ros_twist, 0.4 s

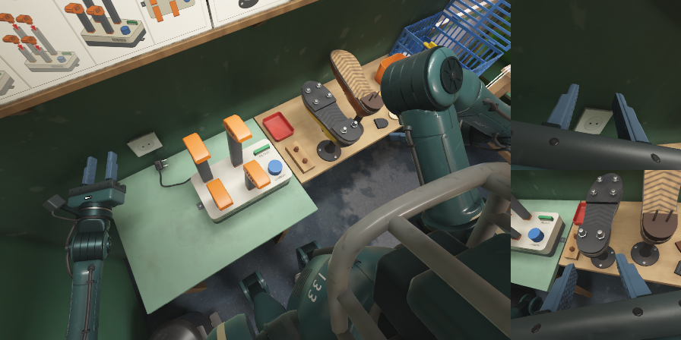R 328 -374 259, 68 34 -65, 44 -90 -1, 52. L 585 352 256, 95 -31 0, -31 -93 22, 45. Base. Camera 169 149 797, 37 -21 -90, -45 -89 2

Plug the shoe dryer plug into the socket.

right_twist: {linear: {x: 0.000, y: 0.000, z: 0.000}, angular: {x: 0.00, y: 0.00, z: 0.00}}
right_gripper: {position: 0.052}
left_twist: {linear: {x: 0.051, y: 0.081, z: -0.126}, angular: {x: -0.98, y: 1.01, z: 0.49}}
left_gripper: {position: 0.045}
cmd_vel: {linear: {x: 0.000, y: 0.000}, angular: {z: 0.000}}
